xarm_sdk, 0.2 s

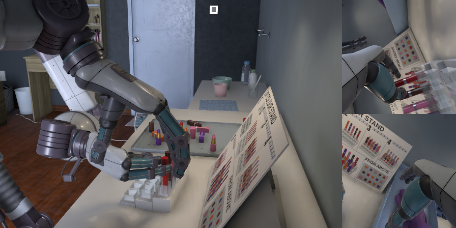R 622 -309 226, 0 0 -100, 100 0 0, 119, tips 21 -14 152, 30 130 154, 6 130 155. L 602 -100 116, 79 58 -19, -60 80 -7, 16, tips 22 -32 153, 23 -84 155, 9 -54 87. Base. Camera 793 -796 462, -22 93 -30, 97 23 0
right.set_servo_cartesian([622.3, -308.7, 226.3, 180.0, 0.2, 90.0])
right.set_gripper_position(850)
right.move_thumb(21.3, -13.6, 151.9)
right.move_index(29.9, 129.6, 153.6)
right.move_middle(5.7, 130.3, 154.5)
left.set_servo_cartesian([602.4, -99.6, 116.2, -160.0, 78.6, -123.5])
left.set_gripper_position(118)
left.move_thumb(21.5, -32.5, 153.2)
left.move_index(23.2, -84.4, 155.4)
left.move_middle(8.9, -54.3, 87.3)
base.move(0.0, 0.0, 0.0)

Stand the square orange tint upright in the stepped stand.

right.set_servo_cartesian([622.1, -308.7, 226.3, 180.0, 0.0, 90.0])
right.move_thumb(21.2, -13.5, 151.9)
right.move_index(30.0, 129.5, 153.6)
left.set_servo_cartesian([602.4, -98.6, 144.2, -159.4, 78.5, -123.0])
left.set_gripper_position(121)
left.move_thumb(21.6, -32.1, 153.3)
left.move_index(23.2, -84.1, 154.3)
left.move_middle(8.9, -54.3, 90.3)
base.move(-0.1, -0.1, 0.0)
